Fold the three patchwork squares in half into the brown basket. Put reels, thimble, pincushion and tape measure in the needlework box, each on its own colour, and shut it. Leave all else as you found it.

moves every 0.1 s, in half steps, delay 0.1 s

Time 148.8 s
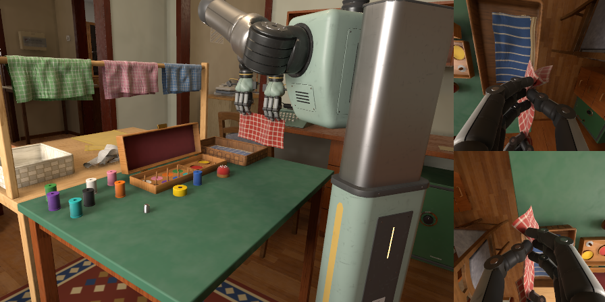C516 R549547568505600506442508419000t500496643i523503645m500512647r477503644e614449566 L519547590505600507559492581000t500505643i523497644m500489647r477497644e485457518

R474506563516498491500e440498479 L473502562516498491500
R475506561516498491500 L473504557516498491500
R474508559516498491500 L473508557515498489500
R474514559516500488500 L471512558516498488500
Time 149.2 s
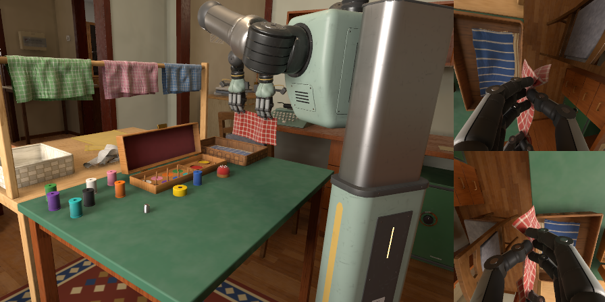C516 R543548583511598516444520420000t500496643i523503645m500512647r477503644e602449562 L513548604512598517556479580000t500505643i523497644m500489647r477497644e485461520

R472522560518500487500 L471520558519500489500
R471528558519498489500 L470528556519500489500
R475534549517498490500 L472532548516498488500
R479536540516498491500 L479536540516498491500
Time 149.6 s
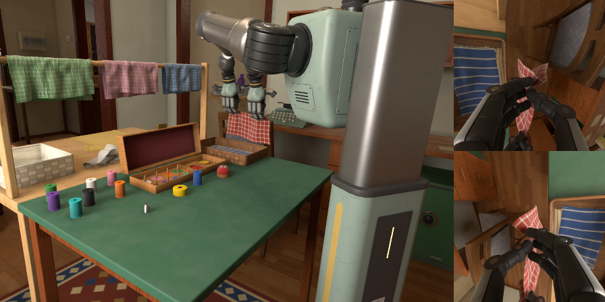C516 R537552597520594528446534423000t500496643i523503645m500512647r477503644e588455557 L507552617520594529554465577000t500505643i523497644m500489647r477497644e483469521

R488538523 L488538523
R495540507504500500500 L495540507503500498500
R498544497503500501500 L499542498
R498546492 L498546492
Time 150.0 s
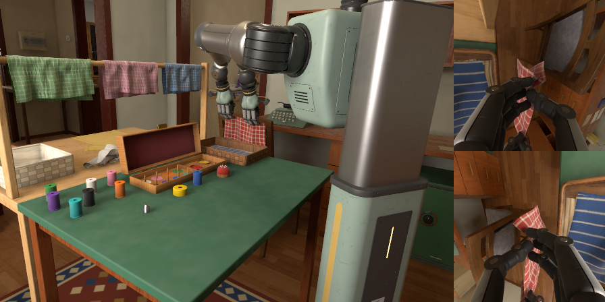C516 R533560603524591534448542425000t500496643i523503645m500512647r477503644e579464555 L503560623524590535551457574000t500505643i523497644m500489647r477497644e483477522

R496544489 L496544489
R493540488 L493540488
R494530485 L494528485
R495520484e490524499 L494518482
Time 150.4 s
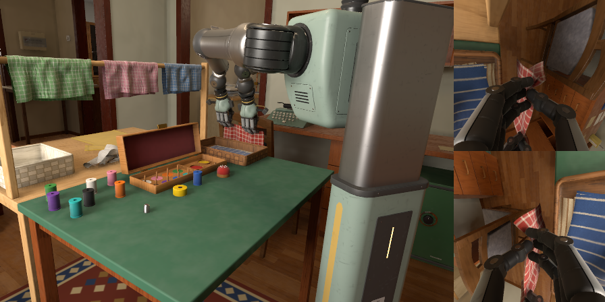C516 R532570601524591535449542425000t500496643i523503645m500512647r477503644e576470554 L502570622524590535551457574000t500505643i523497644m500489647r477497644e481482522

R493512481 L492512479
R490510478 L490510475
R487508473 L485508474
R485506470 L485506470
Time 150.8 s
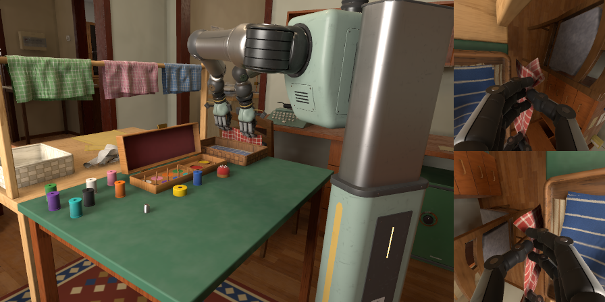C516 R529573597524591535449542425000t500496643i523503645m500512647r477503644e574474553 L499573617524590535551457574000t500505643i523497644m500489647r477497644e475483518

R484506468 L484506468
R484506468 L484504468
R485506470 L484504468
R485506470 L485504470
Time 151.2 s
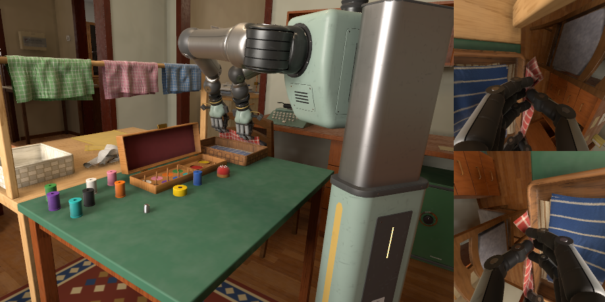C516 R525574591524591535449542425000t500496643i523503645m500512647r477503644e571475551 L495574611524590535551457574000t500505643i523497644m500489647r477497644e469482514

R487506470 L486506471
R488506472 L485506474
R488506475498500501500 L486508476
R488508475 L489508474498500501500
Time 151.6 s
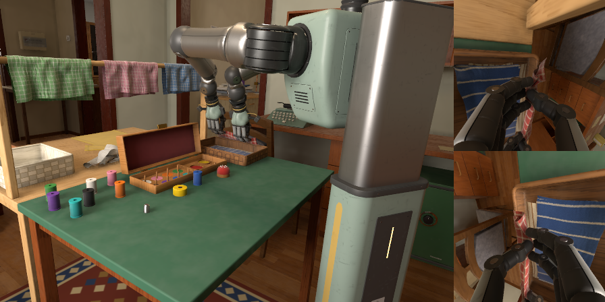C516 R522575585524591535449542425000t500496643i523503645m500512647r477503644e568476548 L492575605524590535551457574000t500505643i523497644m500489647r477497644e463482509

R489508476497500502500 L489506474497500502500
R489506476 L489506476
R491504477498500504500 L490506478498500504500
R491506477498500504500 L490506478496500505500
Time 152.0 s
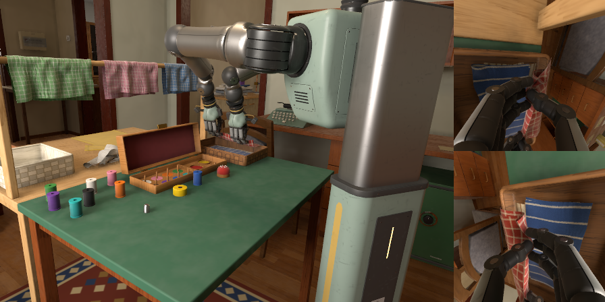C516 R519577580523592533448540424000t500496643i523503645m500512647r477503644e566477546 L489576600523591534552459575000t500505643i523497644m500489647r477497644e460482506

R492504482497500502500 L492504482
R495504487497500502500e497512499 L495504487497500502500
L498502492
R503502498
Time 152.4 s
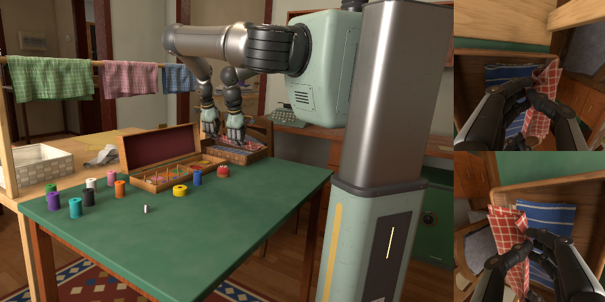C516 R516578576521593531447537424000t500496643i523503645m500512647r477503644e566479546 L486577596521592532552462576000t500505643i523497644m500489647r477497644e459481505

hold
L502500499
hold
hold
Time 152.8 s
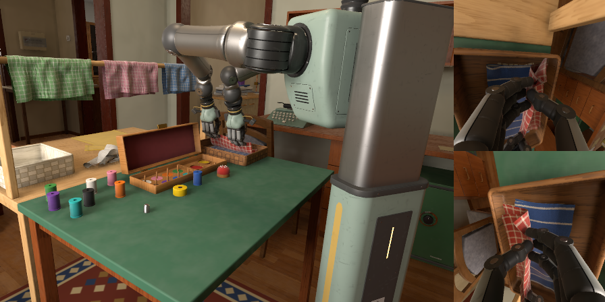C516 R516578576521593531448537424000t500496643i523503645m500512647r477503644e566479546 L486578596521593531552462576000t500505643i523497644m500489647r477497644e459481505

hold
R504500500 L504500500
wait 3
R501502495498500501500 L500502496498500501500
R499504491495500503500 L497504490497500502500
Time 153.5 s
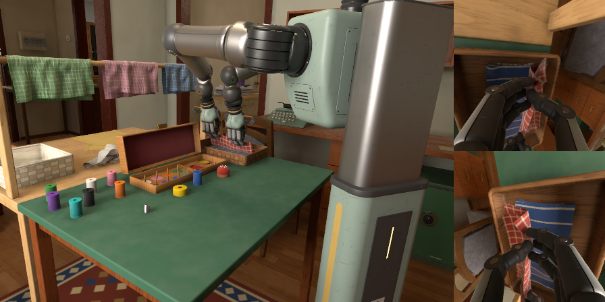C516 R516577576521593531448537424000t500496643i523503645m500512647r477503644e566479546 L486577597521593531552462576000t500505643i523497644m500489647r477497644e459481505

R497508488494500506500 L496506486494500506500
R495510487492500507500 L495508484492500507500
R493510483490500506500 L494510485491500508500
R493510483488500507500 L494510485490500506500
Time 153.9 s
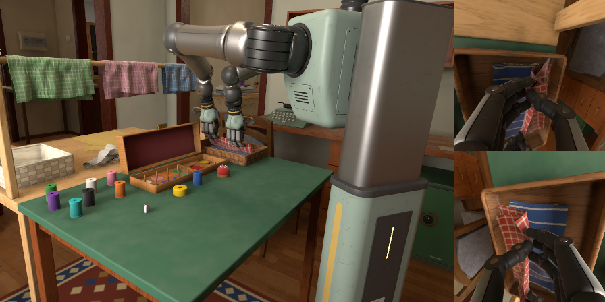C516 R515579574518595527446532422000t500496643i523503645m500512647r477503644e568479548 L485579594518594527554467578000t500505643i523497644m500489647r477497644e460480505

R495512484491500508500 L494512485488500507500
R496514486491500508500 L494514485489500509500
R495514487489500509500 L496514486489500509500
R496514486489500509500 L496516486491500508500
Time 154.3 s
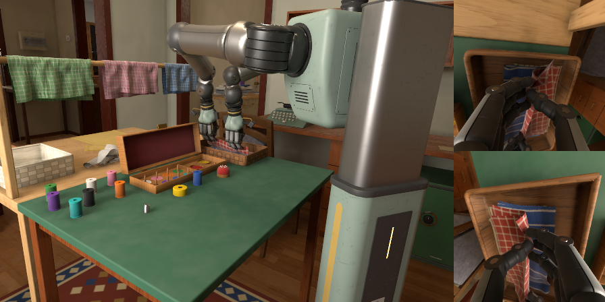C516 R513581570513597519445523420000t500496643i523503645m500512647r477503644e570481550 L483581591513597520555476580000t500505643i523497644m500489647r477497644e463479508

R497516488491500508500 L495516487491500508500
R496516489490500506500 L495518487491500508500
R497514490491500505500 L497514490491500505500
R499510494494500506500 L499510494493500504500
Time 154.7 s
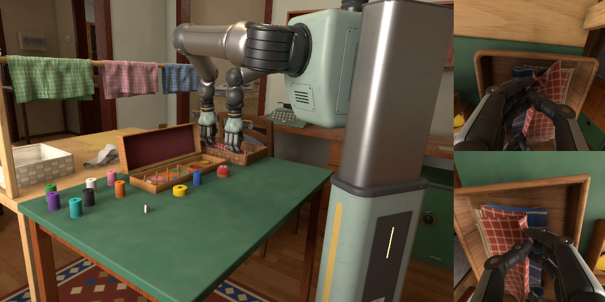C516 R511585568508599512444514418000t500496643i523503645m500512647r477503644e572483553 L481585588508599513556485581000t500505643i523497644m500489647r477497644e466480512

R502506496
R503502498498500501500
hold
hold
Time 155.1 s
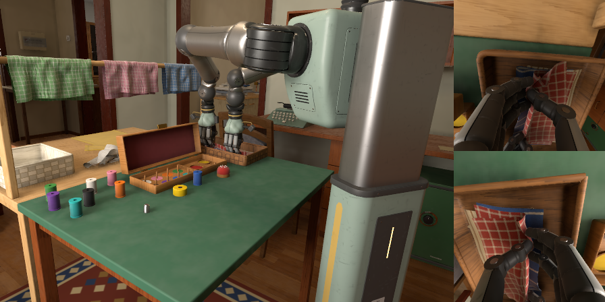C516 R511586567506599509444510418000t500496643i523503645m500512647r477503644e574484555 L481586588506599509556489582000t500505643i523497644m500489647r477497644e468480513

hold
R502502496498500501500 L502502496497500502500
R503502494497500502500 L503502494495500503500
R503502494496500505500 L503502494496500505500
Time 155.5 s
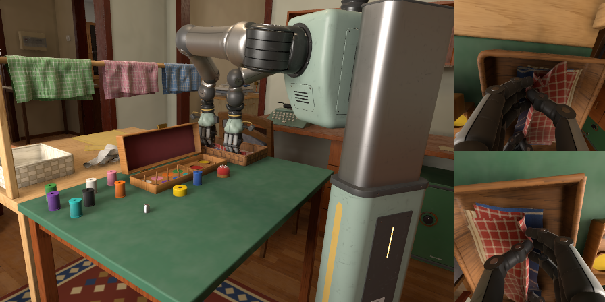C516 R511586567506600508444510418000t500496643i523503645m500512647r477503644e574484555 L481586587506599509556490582000t500505643i523497644m500489647r477497644e469480514

R504502495494500506500 L503502494496500505500
R505502493493500504500 L503502494495500503500
R503502494495500503500 L503502494495500503500
R502502496
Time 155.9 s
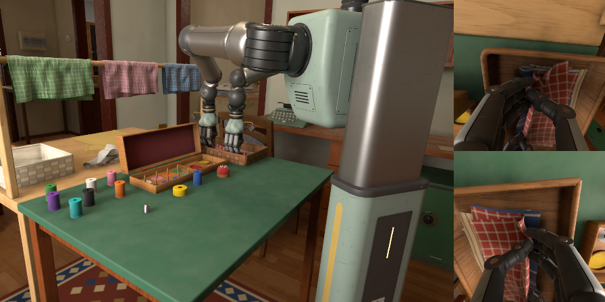C516 R511586566503600504444505418000t500496643i523503645m500512647r477503644e576484557 L481586586503600505557494582000t500505643i523497644m500489647r477497644e471480515

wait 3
L503500498
Rt500505498r500500501 Lt500493497m500509497
Rt500500499i500503501m500494498r500503501 Lt500498500i500497501m500506498r500497501
R503500498498500501500t500493501i500507502m500498499r500507502 L502500499498500501500t500506502i500492502m500501499r500493502
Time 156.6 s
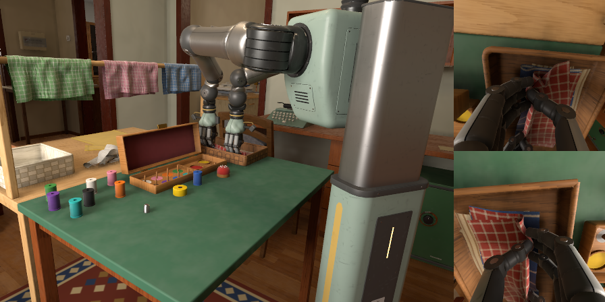C516 R511586565502600503444503417000t500496643i523503645m500512647r477503644e577485557 L481586586503600504557496582000t500505643i523497644m500489647r477497644e471480516

Rt500490502i500509502m500501500r500509502 L502500499497500502500t500509502i500490502m500498499r500490502
R502500499497500502500i500505501m500499499r500505501 L503500498498500504500i500494502m500500499r500494502
Rt500492501i500506500m500503500r500506500 Lt500508501i500494501m500496500r500494501
R502500499499500503500t500496501i500503500m500502500r500503500 L501500497498500501500t500504500i500498500m500498500r500497500
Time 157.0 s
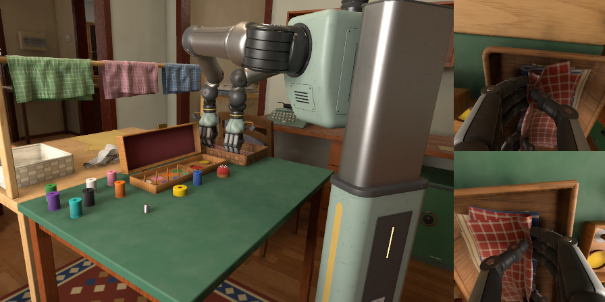C516 R511586565501600501444501417006t500488645i523511646m500512646r477511646e578485558 L481586586501600502557498582006t500513645i523489647m500489647r477489647e473480517

R502500496499500503500t500494500i500506500m500505500r500506500 L501500497498500501500t500505500i500495500m500495500r500495500
R503500498t500495500i500505500m500505500 Lt500505500i500495500m500495500r500495500
Lt500504500
Rr500502500
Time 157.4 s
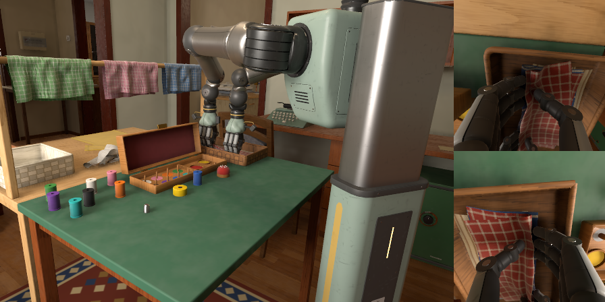C516 R511586565500600500444500417015t500482645i523516646m500516646r477516646e579485559 L481586586501600501557499582015t500517645i523484647m500484647r477484647e474480517

hold
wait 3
R500498496 L501498495
R499496494 L498494492
R498490492 L497490490
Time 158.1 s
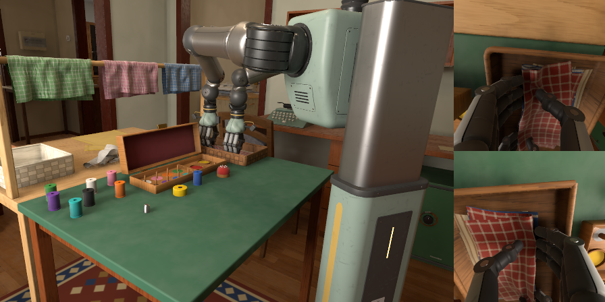C516 R511586565500600500444500417020t500480645i523518646m500518647r477518646e578485559 L481586585501600501557499582020t500520645i523482647m500482647r477482647e473480517

R498486489t500499500i500501500m500501500r500501500 L497486490t500501500i500499500m500499500r500499500
R499484491 L499482491498500501500
R501482495t500498500i500502500m500502500r500502500 L500480493i500499500m500499500r500498500
R503478498 L502478496t500502500i500498500m500498500
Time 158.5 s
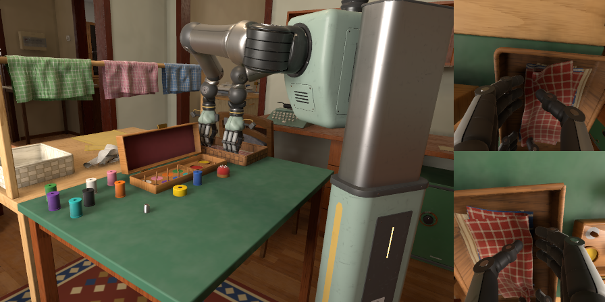C516 R510583563500600500444500417021t500480645i523519646m500519647r477519646e578483558 L479583584501600501557499582021t500520645i523482647m500482647r477482647e472478516

R506476499t500498500i500502500m500502500r500502500 L504476500
R512472500t500496500i500504500m500504500r500504500 L508474502t500504500i500496500m500496500r500496500
R519470501t500498500i500502500m500502500r500502500 L512470505t500501500i500499500m500499500r500499500
R524468502t500496500i500504500m500504500r500504500 L515466510t500504500i500496500m500496500r500496500
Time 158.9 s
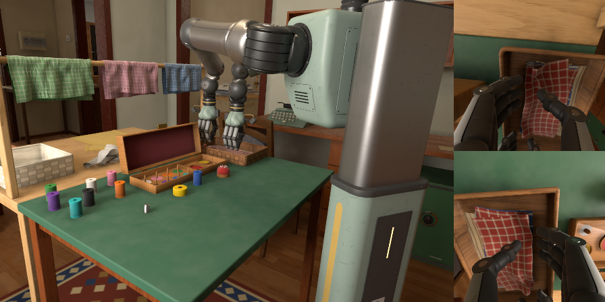C516 R510578563500600500444500417026t500478645i523521646m500521647r477521646e580480559 L480578584500600501557499582025t500522645i523479647m500479647r477480647e472475515

R526466506t500498500i500501500m500501500r500501500 L518466511t500501500i500499500m500499500r500499500
R524472505t500495500i500504500m500504500r500504500 L517472509t500505500i500496500m500496500r500496500
R518478503t500493500i500507500m500507500r500507500 L511478507t500507500i500493500m500493500r500493500
R512490500 L506488503t500507500m500493500r500493500
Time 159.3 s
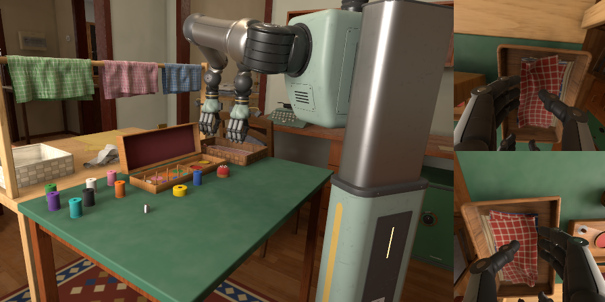C516 R515571564500600500444500417032t500474645i523524646m500524647r477524647e585475562 L483571586500600501557499582030t500525645i523477647m500477647r477477647e474471516

Lt500505500
hold
L501502497
hold
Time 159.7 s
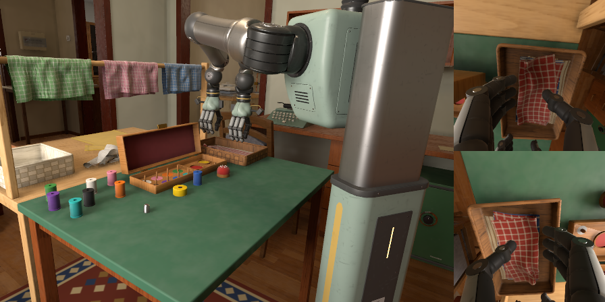C516 R516569564500600500444500417044t500468645i523530647m500530647r477530647e586474563 L483569587500600500557499582044t500532645i523470647m500470647r477470647e475470516

hold
R512496500500504500500t500499500i500501500m500501500r500501500 L503500501501494502500t500502500i500498500m500499500r500499500
R522492501500506500500t500498500e518486508 L505498504502486503500t500501500
R533488502500506500500i500502500m500502500r500502500e528482512 L507496508505480504500t500503500i500497500m500497500r500497500
R542484501500508500500e533476513 L507494512505474504500t500501500i500499500m500499500r500499500
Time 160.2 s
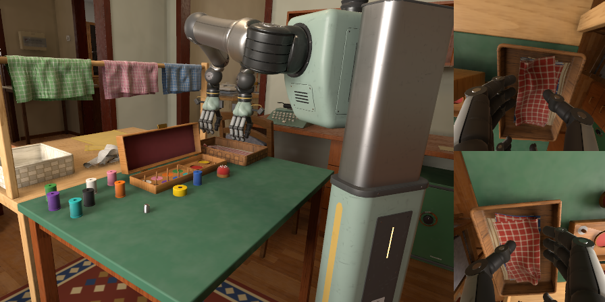C516 R518568565500600500442500419045t500468645i523531647m500531647r477531647e588473564 L483569588499600501552499585046t500533645i523469647m500469647r477469647e475470517

R545482502500510500500t500498500i500502500m500502500r500502500e539476515 L505494513505470504500t500504500i500496500m500496500r500496500
R548482502500512500500 L504496511506470506500t500501500i500499500m500499500r500499500
R548484502498512501500t500497500i500502500m500502500r500502500 L502498511506472506500t500504500i500496500m500496500r500496500
R548484502500510500500t500498500e544476512 L503496512506472506500t500501500i500499500m500499500r500499500
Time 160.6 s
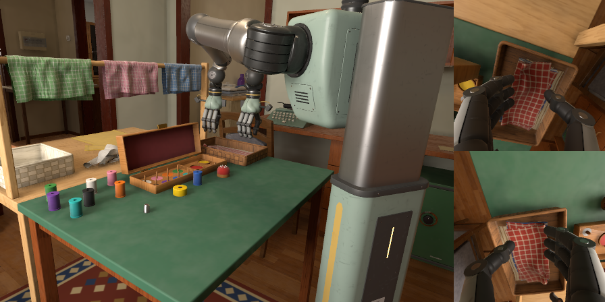C516 R527565565500600500436500423049t500466645i523533646m500533647r477533647e597468567 L484568591495600505534497594050t500535645i523466647m500467647r477467647e476471517

R548486502499510498500t500497500i500503500m500503500r500503500e540476509 L503496512507472505500t500505500i500496500m500496500r500496500
R549486501499510498500t500498500i500502500m500502500r500502500e543484510 L502498511507472505500t500502500i500499500m500499500r500499500
R552488502500510500500t500497500i500503500m500503500r500503500 L499500510507472505500t500505500i500496500m500496500r500496500
R552488502500510500500t500498500i500501500m500501500r500501500 L499500510507472505500t500501500i500499500m500499500r500499500
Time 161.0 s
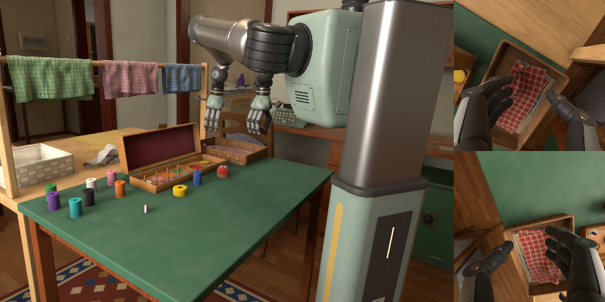C516 R537561566500600500430500428053t500464645i523535646m500535647r477535647e607465570 L484567594490599508513493599056t500538645i523464647m500464647r477464647e478472519

R552490502500510500500t500498500i500502500m500502500r500502500e544478504 L498498508507474505500t500504500i500496500m500496500r500496500
R552490502500510500500e543466498 L498500508507474505500t500501500i500499500m500498500r500498500
R554492501500510500500t500498500i500502500m500502500r500502500e546476499 L495500507508474507500t500505500i500496500m500495500r500495500
R558492501499510498500 L494502506508472507500t500502500i500499500m500499500r500499500
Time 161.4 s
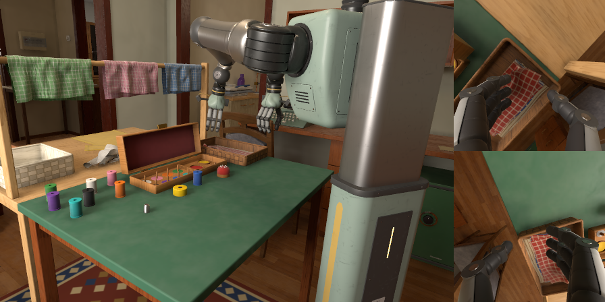C516 R550558567499600500424500435057t500462645i523537646m500537647r477537646e620459571 L483567597484598511491487599062t500540645i523461647m500461647r477461647e479473520

R564494502499512498500t500498500i500502500m500502500r500502500 L492502507510472506500t500505500i500496500m500496500r500496500
R569492504500512500500 L492502509513470506500t500502500i500498500m500499500r500499500
R575492503500512500500t500498500i500502500m500502500r500502500 L491502508516470507500t500505500i500495500m500495500r500495500
R580492502500514500500 L491504508516468507500t500501500i500498500m500498500r500498500
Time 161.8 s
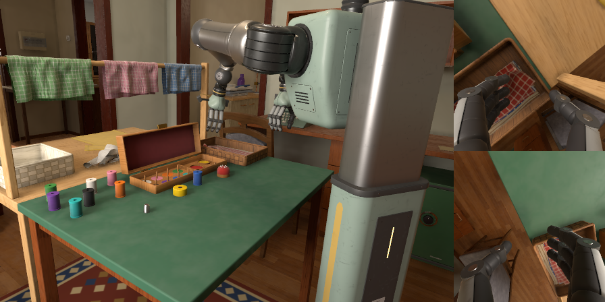C516 R562557568500600500420500440060t500460645i523538646m500538647r477538646e631459572 L481567599477596514473480594068t500544645i523458647m500458647r477458647e480475520

R580494502500514500500t500498500i500502500m500502500r500502500e576494491 L489504509516468507500t500504500i500495500m500495500r500495500
R581496504499512498500e578494487 L489506509517470506500t500502500i500498500m500498500r500498500
R583496503499512498500t500498500i500502500m500502500r500502500e578500483 L487506510517470506500t500505500i500495500m500495500r500495500
R580496502502512499500e579504480 L486506508516470507500t500502500i500498500m500498500r500498500
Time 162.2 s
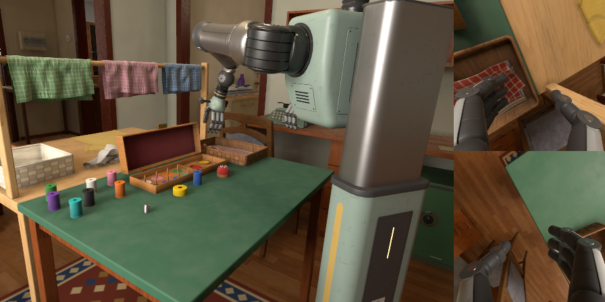C516 R580555569499600500414499449063t500459645i523540646m500540647r477540646e649458570 L478567601468593519454467582075t500547645i523454647m500454647r477454647e480476521

R578494503502512499500t500498500i500502500m500502500r500502500e577506477 L487506510516470507500t500505500i500496500m500496500r500496500
R573496502499512498500e569508476 L486508508516474507500t500502500i500499500m500499500r500499500
R567496500499512498500t500498500e562508476 L486510508516476507500t500505500i500496500m500496500r500496500
R557496499500510500500e551500473 L486508508513478506500t500502500i500499500m500499500r500499500
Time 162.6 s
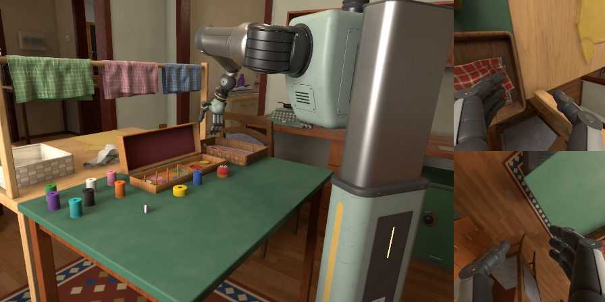C516 R597554570499600500410500457067t500457645i523542646m500542647r477542646e666460565 L475569604459588522440455566082t500550645i523451647m500451647r477451647e482479523

R547498501500506500500e539496475 L487510505511482503500t500504500i500496500m500497500r500497500
R537498500499504498500t500499500i500501500m500501500r500501500 L489510504508488502500
R525498499501504497500 L487510505506492503500t500502500
R515500498 L489512504504494502500
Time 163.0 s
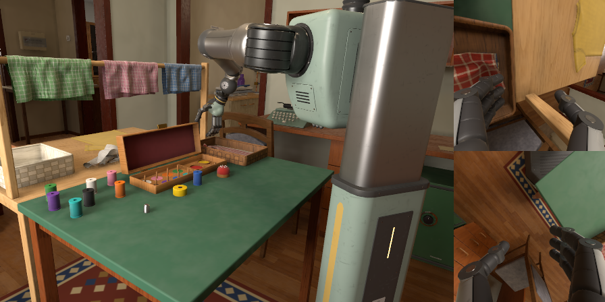C516 R607553570499600500408499462068t500456645i523542646m500542647r477542646e677461560 L473570606453585524433448553087t500554645i523448647m500449647r477449647e485482524

R505502497500502500500 L489516502
L492522502
L492530502
L494534501
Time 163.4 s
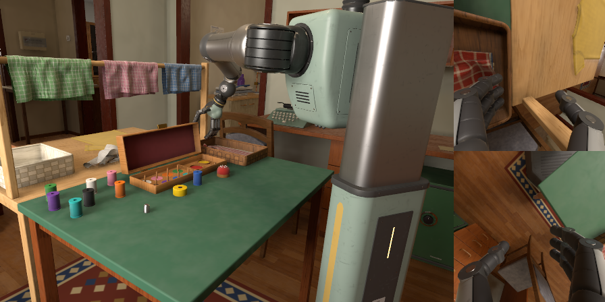C516 R610553570500600500407500463069t500456645i523543646m500543647r477543646e679462559 L470574607451584524432447551088t500554645i523447647m500448647r477448647e487486525

R499500498 L495530499
L497522499
hold
hold
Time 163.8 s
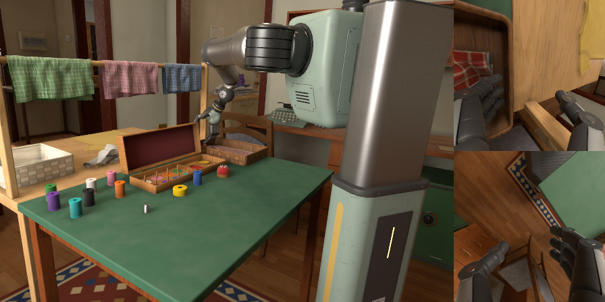C516 R609553571500600500407500463069t500456645i523543646m500543647r477543646e679461559 L470580608451584523432447551088t500554645i523447647m500448647r477448647e488489526

L498500497
hold
hold
hold
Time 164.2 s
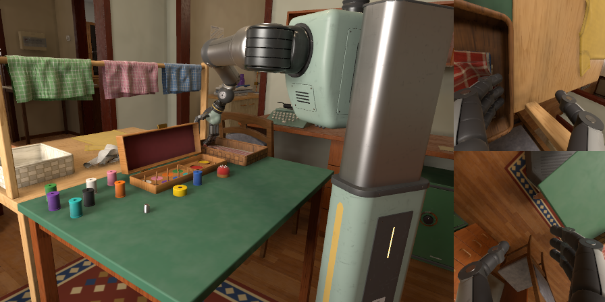C516 R609553570500600500407500463069t500456645i523543646m500543647r477543646e679461559 L469580608451584524432447551088t500554645i523447647m500448647r477448647e487489526

R498502497 L498502497
R495502496 L497502495
hold
hold
hold
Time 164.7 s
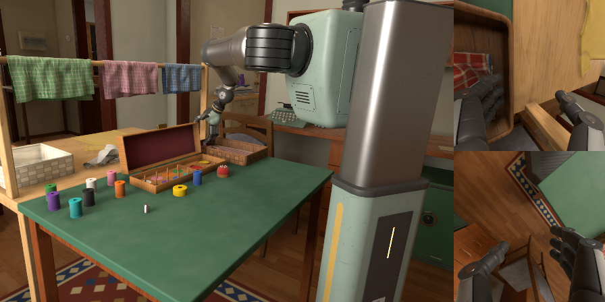C516 R609553570500600500407500463069t500456645i523543646m500543647r477543646e678461559 L469580607451584524432447551088t500554645i523447647m500448647r477448647e487489525

L499502498
L499506498
L498512497
L496516498
L497516499
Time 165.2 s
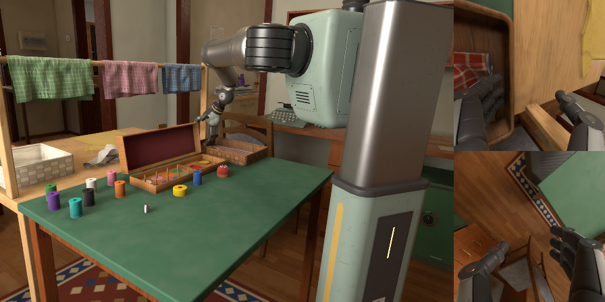C516 R609553570500600500407500463069t500456645i523543646m500543647r477543646e678461559 L469582608451584524432447551088t500554645i523447647m500448647r477448647e487490525

L497516499
L498514497
L498510497
L498506497
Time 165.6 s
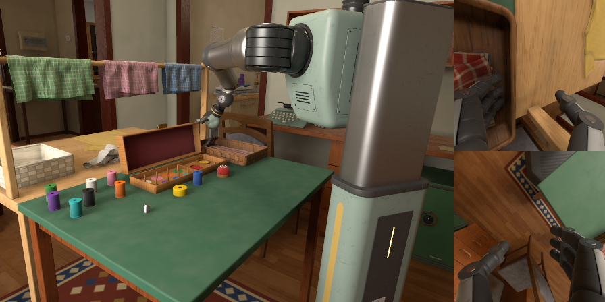C516 R609553570500600500407500463069t500456645i523543646m500543647r477543646e678461559 L469585608451584524432447551088t500554645i523447647m500448647r477449647e488492526

Lr500498500
hold
Lr500497500
Li500500499r500496499
L500504500
L501504502r500495500
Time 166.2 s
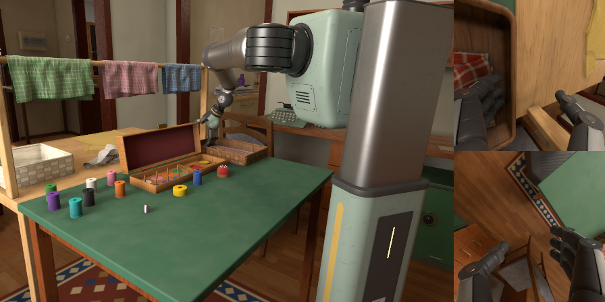C516 R609553570500600500407500463069t500456645i523543646m500543647r477543646e678461559 L469585608452584524432447551088t500554645i523447647m500448647r477449646e488492526

L504504502r500495500
L505504504
L506504506r500495500
L507504508
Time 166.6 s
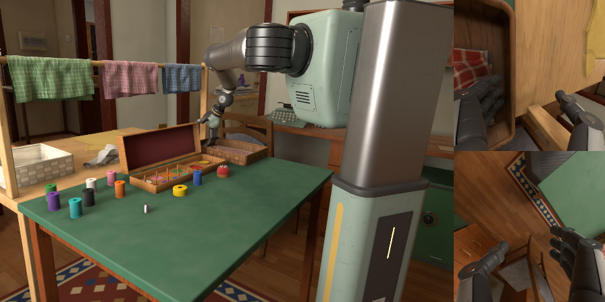C516 R609553570500600500407500463069t500456645i523543646m500543647r477543646e678461559 L469585609452584524432447551088t500554645i523447646m500448647r477448646e490493526

L506504506r500495500
L506506506r500495500
L505506504r500495500
L504506502
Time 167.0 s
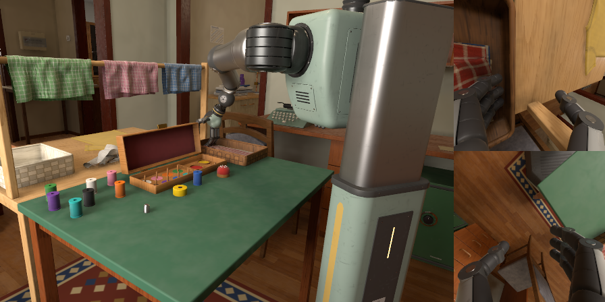C516 R609553570500600500407500463069t500456645i523543646m500543647r477543646e678461559 L471584611452584524432447551088t500554645i523447646m500448647r477448647e493494528

hold
Lr500495500
hold
Lr500494500
L501506497
L502506499
L505506501
